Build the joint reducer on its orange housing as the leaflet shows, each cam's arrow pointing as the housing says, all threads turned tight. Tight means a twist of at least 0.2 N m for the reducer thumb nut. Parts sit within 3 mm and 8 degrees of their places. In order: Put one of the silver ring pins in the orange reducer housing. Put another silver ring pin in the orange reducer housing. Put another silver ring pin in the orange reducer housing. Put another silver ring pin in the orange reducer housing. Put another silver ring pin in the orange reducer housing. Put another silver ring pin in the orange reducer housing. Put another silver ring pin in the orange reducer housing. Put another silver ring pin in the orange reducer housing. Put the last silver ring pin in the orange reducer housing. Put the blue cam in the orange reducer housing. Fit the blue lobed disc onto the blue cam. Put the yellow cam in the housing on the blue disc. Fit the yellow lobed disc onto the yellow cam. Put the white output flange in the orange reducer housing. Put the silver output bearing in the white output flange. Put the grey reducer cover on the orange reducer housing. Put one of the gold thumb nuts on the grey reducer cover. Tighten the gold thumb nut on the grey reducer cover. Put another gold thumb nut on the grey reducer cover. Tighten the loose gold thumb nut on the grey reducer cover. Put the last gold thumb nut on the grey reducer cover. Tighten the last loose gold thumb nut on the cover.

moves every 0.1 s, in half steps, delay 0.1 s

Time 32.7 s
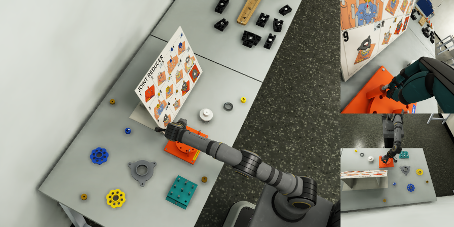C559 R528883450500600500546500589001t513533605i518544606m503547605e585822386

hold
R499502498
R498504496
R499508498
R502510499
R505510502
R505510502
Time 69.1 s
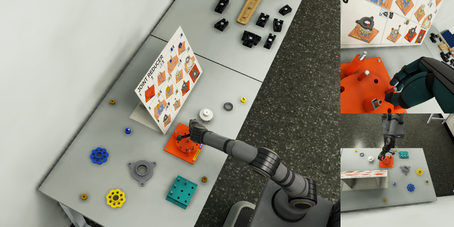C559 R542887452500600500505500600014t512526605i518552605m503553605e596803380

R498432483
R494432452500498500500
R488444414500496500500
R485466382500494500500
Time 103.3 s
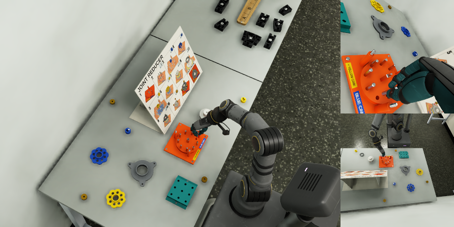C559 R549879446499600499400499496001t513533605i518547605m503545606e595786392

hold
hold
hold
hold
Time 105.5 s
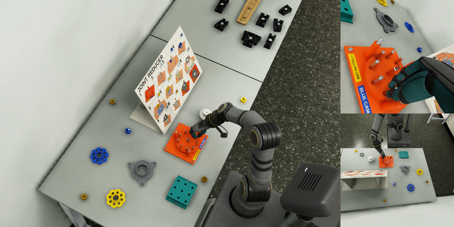C559 R548888447500600500400500496001t513533605i518547605m503545606e594788398

hold
hold
R500500500
hold
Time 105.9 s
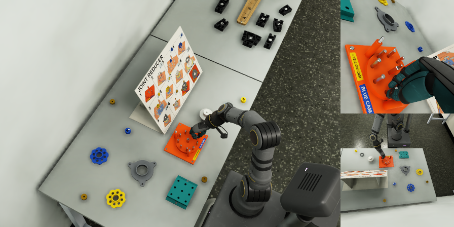C559 R549889447500600500400500496001t513533605i518547605m503545606e594788398

hold
Rt500501500i500499500
Rt500501500i500499500m500499500
Rt500499500i500501500m500501500
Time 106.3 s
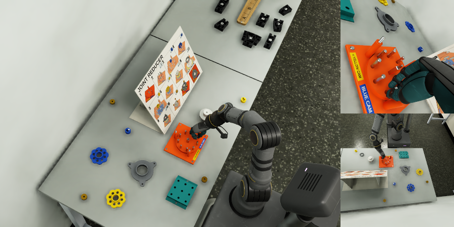C559 R549889447500600500400500496001t513533605i518547605m503545606e594788398

Rt500498500i500502500m500502500
Rt500497500i500503500m500503500
Rt500497500i500504500m500504500
Rt500495500i500505500m500507500
Ri500503500m500505499
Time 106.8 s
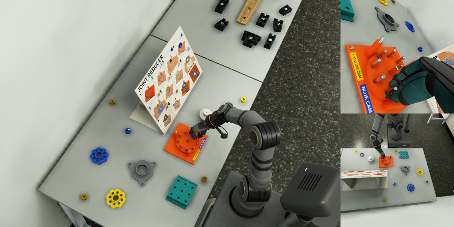C559 R549889447500600500400500496007t513530605i518550605m503548606e594788398

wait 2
Rt500500499
hold
R500492500i499500500
R500478500
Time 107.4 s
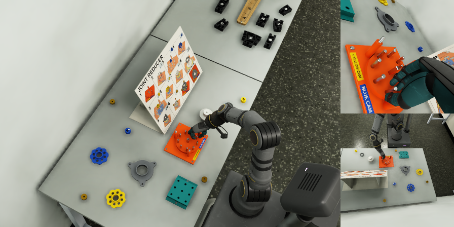C559 R549889447500600500400500496014t513526604i518553605m503553605e594788398

R500458500
R498440501
R479432495500506500500
R446436487500518500500
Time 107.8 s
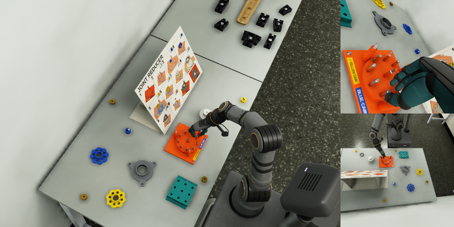C559 R549882447500600500400500496014t513526604i517553605m503553605e595787395

R409450474500532500500
R379470465500544500500
R361486460500550500500
R352496460500554500500
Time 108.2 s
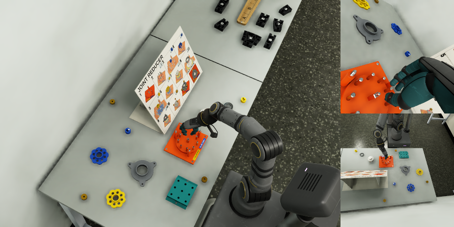C559 R535875443500600500401500512014t513526604i517553605m503553605e593784387

R349500471500556500500
R347500485501556502500
R347498508502556504500
R347496530502554504500
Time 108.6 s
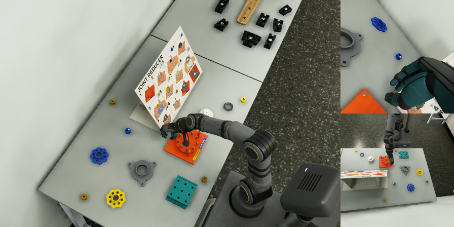C559 R512875439501600499409502541014t513526604i517553605m503553605e587785387

R351498551504554503500
R355500564503554501500
R360502573504556500500
R363504576504556500500
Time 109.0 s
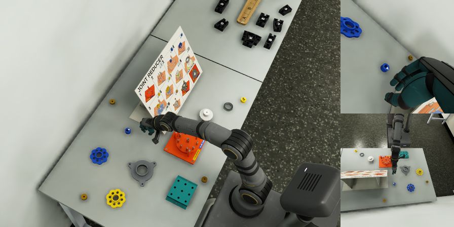C559 R489874446500600498425501566014t513526604i517553605m503553605e570791390

R378518568504550500500
R405544552504538500500
R439562535504524500500
R470566520
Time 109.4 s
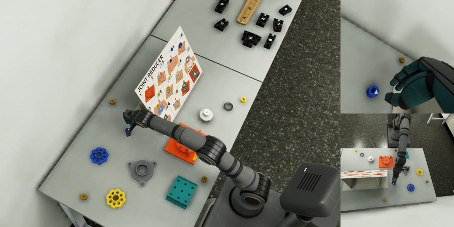C559 R471878456500600499444501583014t513526604i517553605m503553605e550807392

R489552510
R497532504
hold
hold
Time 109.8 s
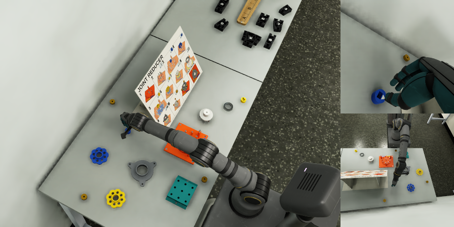C559 R468886457500600500447500585014t513526604i517553605m503553605e545815393

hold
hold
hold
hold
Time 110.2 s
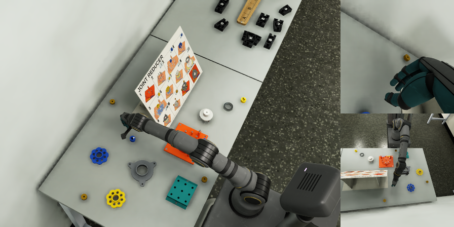C559 R468886457500600500447500585014t513526604i517553605m503553605e545815393

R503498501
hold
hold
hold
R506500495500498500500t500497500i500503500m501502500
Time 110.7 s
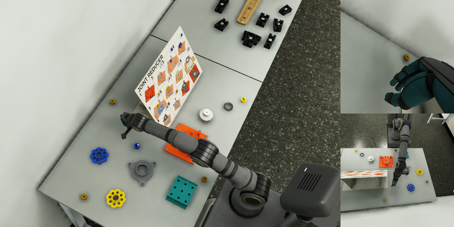C559 R468886457500600500447500585014t513526604i517553605m503553605e545815393

R510500488500494500500t500491500i500508500m501508500
R513500482500490500500t500488500i500511500m500511500
R513498478500488500500m500509500
R517498471500486500500
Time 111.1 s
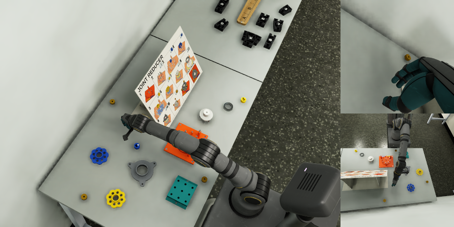C559 R469886456500600501445500583028t513519604i517560605m504560605e546813392

R520498465500482500500
R525498461500478500500
R528500457500476500500
R528500457498478501500
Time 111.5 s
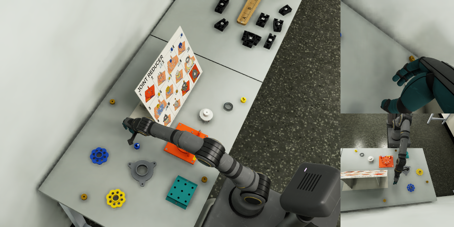C559 R472886451500600501437499578038t512514604i517564605m504565605e549808390

R526500458498478501500
R524498459497480499500
R523498461499480498500
R520498468499482498500
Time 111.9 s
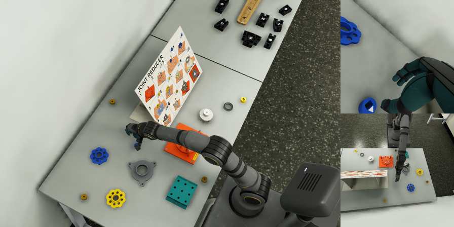C559 R477886443499600500427499569038t512514604i517564605m504565605e554802389

R516500474500486500500
R512500480500490500500
R510500484500492500500
R508500489
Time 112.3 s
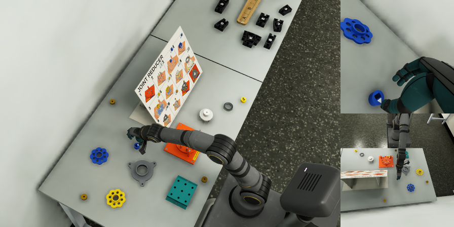C559 R479886440500600501423499563038t512514604i517564605m504565605e558799389

hold
R502498499500498500500
R500498500
hold
hold
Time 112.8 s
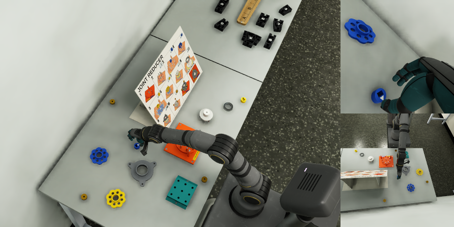C559 R480886438500600501421500562038t512514604i517564605m504565605e559798389

hold
R502512499
R501526497
R501540497
R501544497
R500542500
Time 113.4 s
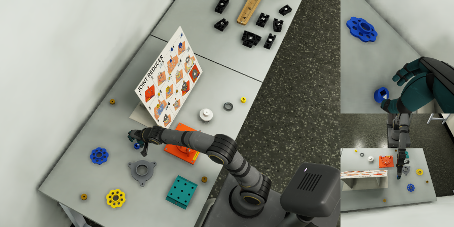C559 R480889438500600501421499561038t512514604i517564605m504565605e558799389

R500536500
R500524500498500501500
hold
hold
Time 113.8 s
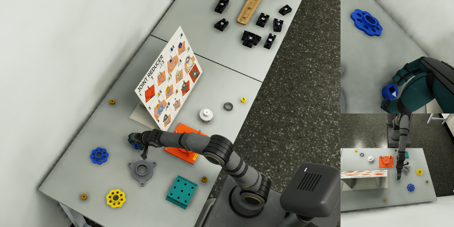C559 R480894437500600501421499561038t512514604i517564605m504565605e555801390

hold
hold
Rt500505500i500495500m500495500
R501500502
Rt500505500i500495500m500495500
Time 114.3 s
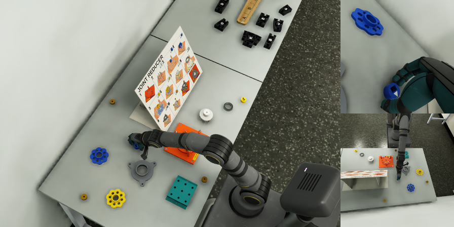C559 R480895437499600500421500561036t512515604i517563605m504564605e555801390

Rt500504500i500495500m500495500
Rt500503500i500495500m500495500
R500500500t500503500i500495500m500495500
Rt500503500i500495500m500495500
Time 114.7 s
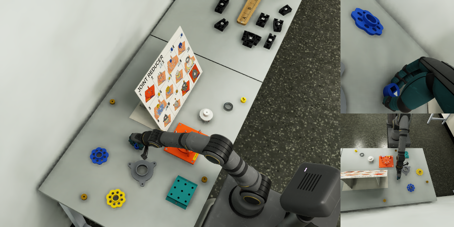C559 R480896437499600500421500561024t513520604i517557605m504557605e555801390

Rt500499500i500499500m500499500
Rt500504499i500497499
Rt501509498i500495498m500499499
Rt501512498i500494498m500497499
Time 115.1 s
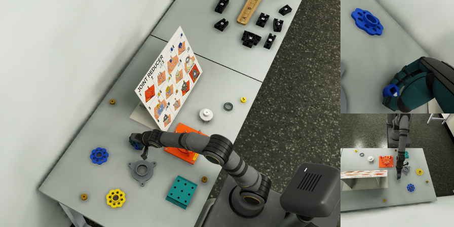C559 R480896437499600500421500561022t513520604i517554605m504555605e555801390

Rt501511498
Rt501511498i500493498m500496499
hold
R501492502
R501478502
R501458502
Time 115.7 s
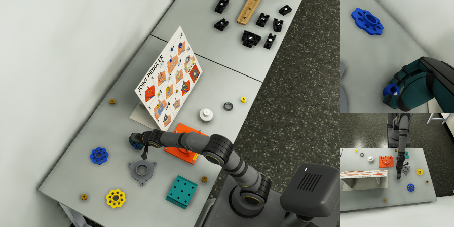C559 R480895437500600500421500561020t513522604i518554605m503555605e555801390

R500436500
R504416500500498500500
R513402500500496500500
R542406499500488500500
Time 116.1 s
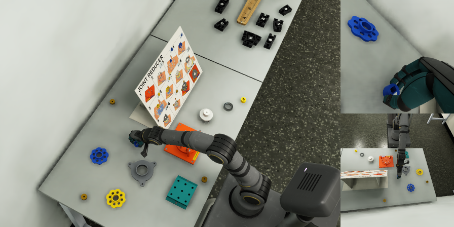C559 R480887437499600500421500561020t513522604i518554605m503555605e559798389

R581428497500478500500
R618456494499466498500
R641480496499460498500
R651492502499456498500
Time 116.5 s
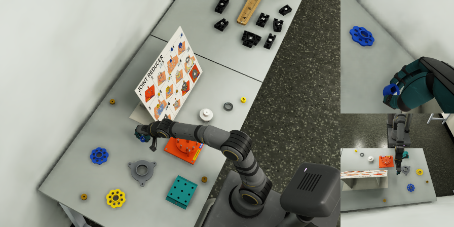C559 R490875437499600500416499554020t513522604i518554605m503555605e572790389

R655498509500456500500
R655500518500454500500
R651500524500454500500
R641504530500456500500
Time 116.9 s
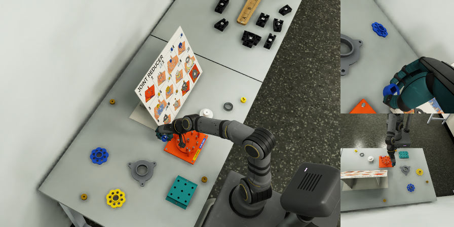C559 R514874437500600500406500533020t513522604i518554605m503555605e589785388

R625512531498462501500
R598522526498470501500
R565532519498480501500
R537530511
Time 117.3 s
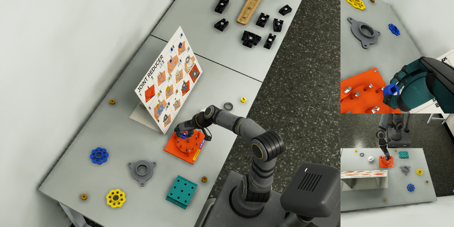C559 R532875441500600500401500513020t513522604i518554605m503555605e594784387

R516522505
hold
hold
hold
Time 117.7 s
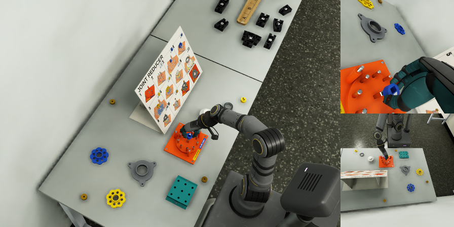C559 R539879443499600500400499507020t513522604i518554605m503555605e595785390

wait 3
R497500499
hold
hold
R498500501
hold
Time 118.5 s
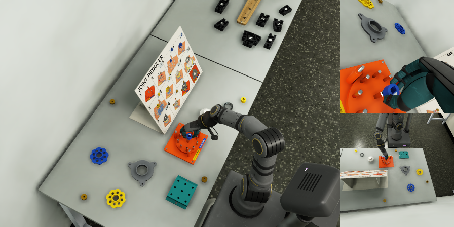C559 R538879443499600500400499507020t513522604i518554605m503555605e595785390

Ri499493498m501495498
hold
R498500501
R497508499502500499500
R496518500504502498500
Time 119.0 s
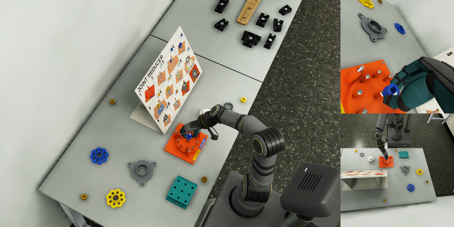C559 R538880443499600500400499507020t513522605i518554605m504554605e595785390

R497524499
R498524501
R498520501
R498516501
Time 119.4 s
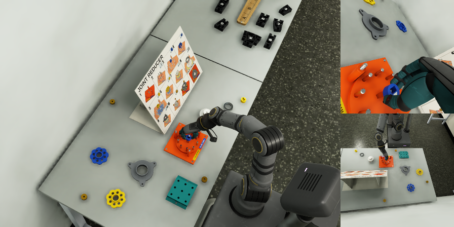C559 R538883443500600501400500508020t513522605i518554605m504554605e595786392

R498512501
hold
hold
hold
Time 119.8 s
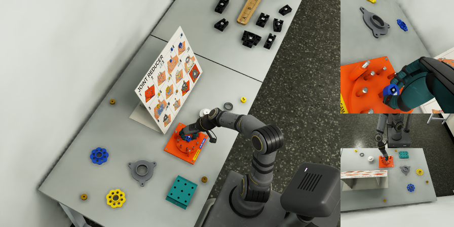C559 R538885443500600501400500508020t513522605i518554605m504554605e595786393

hold
R500508500
R498516501
R498522501502498499500
R498526501
R498526501
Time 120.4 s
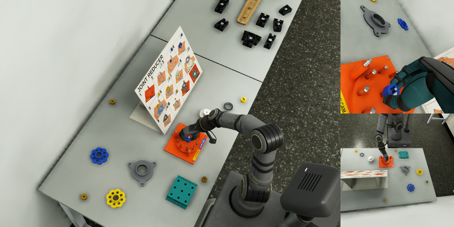C559 R538887443500600501400500508020t513522605i518554605m504554605e595787395

R498524501
hold
hold
hold
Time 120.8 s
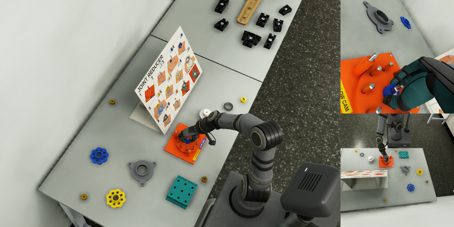C559 R538890443501600502400500507020t513521605i518553605m504554605e595788398

hold
Rt500509498i500496499m500497499
Rt500503500i500498500m500499500
Rt500499500i500501500m500501500
Rt500499500i500501500m500501500
Rt500498500i500502500m500502500
Rt500498500i500503500m500503500
Rt500496500i500504500m500504500
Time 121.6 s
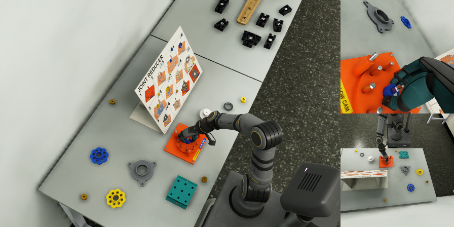C559 R538891443501600502400501507024t513519605i518555605m504556605e595788398

Rt500497500m500504500
R500500500t500500499i500503500
Rt500501500
R500498500
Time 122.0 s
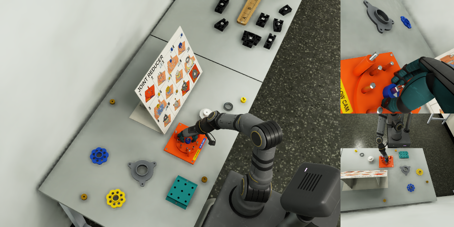C559 R538891443501600502400500507030t513517604i518560605m504560605e595788398

R500486500t500501500i500501500m499500500
R500470500
R498446501
R494430501
R469422496499504498500
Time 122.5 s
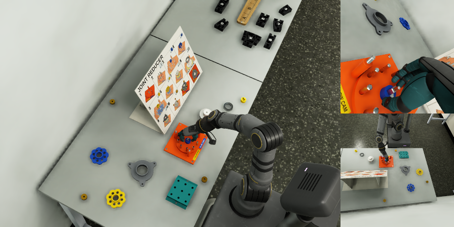C559 R538887443501600502400500507030t513518605i518561605m503560605e595787395

R435428490499508498500
R395448483498512501500
R366470478498516501500
R351488475499518503500
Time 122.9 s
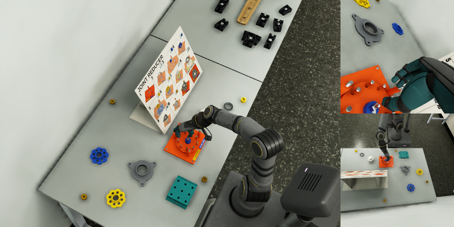C559 R532877442501600502400501509030t513518604i518561605m503560605e593785388

R342496472499518503500
R341498473501518502500
R338500472501518502500
R338500472501520502500
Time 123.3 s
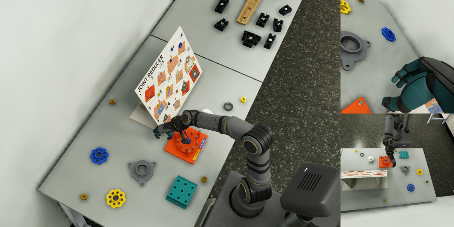C559 R507874438501600501402501519030t513518604i518561605m503560605e586787394

R338500472501520502500
R341500473501520502500
R341502473501520502500
R341502473501520502500
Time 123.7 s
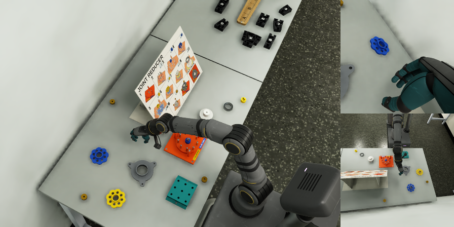C559 R485874434501600500404501528030t513518604i518561605m503560605e570794395

R341502473501520502500
R346502475501518502500
R351504476501518502500
R375524478502516504500
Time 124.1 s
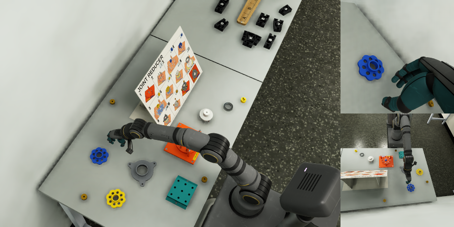C559 R457874430501600499408501539030t513518604i518561605m503560605e551807392

R402548483502512504500
R438562489
R469562496501504502500
R488544499
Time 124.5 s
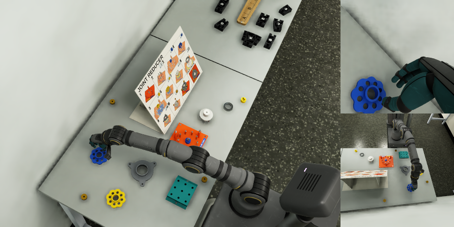C559 R439880426500600500411500546030t513518604i518561605m503560605e538829391

hold
hold
hold
R501500502
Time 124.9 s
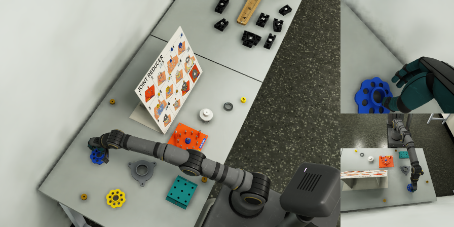C559 R438885426500600500412500547030t513518604i518561605m503560605e537834391

hold
hold
hold
R503498501
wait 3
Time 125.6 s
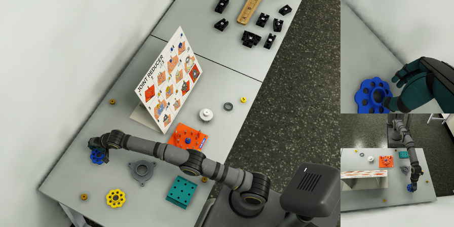C559 R438885426500600500412500547030t513518604i518561605m503560605e537833391

hold
R503506501t500496500i500504500m500504500
R502512499t500492500i500508500m500509500
R501518497
R501520497t500495500i500505500
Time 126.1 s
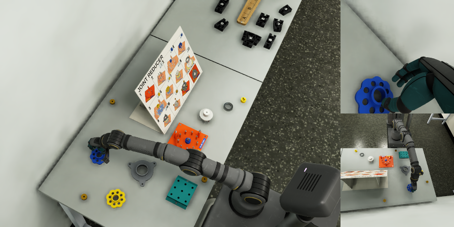C559 R438886426500600500412500547037t513515605i518564605m503564606e537833391

R501522497
R502524499
R502524499
R502522499
